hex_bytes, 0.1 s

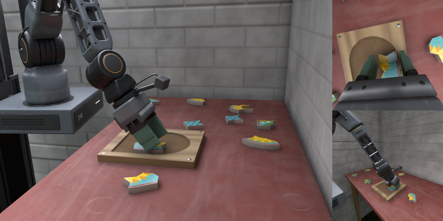R -35 270 684, 55 82 -14, -24 -1 -97, 55. Camera 1176, -1 29 96, 100 3 0

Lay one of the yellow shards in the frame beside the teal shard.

8537AB7CB7DF80183069A
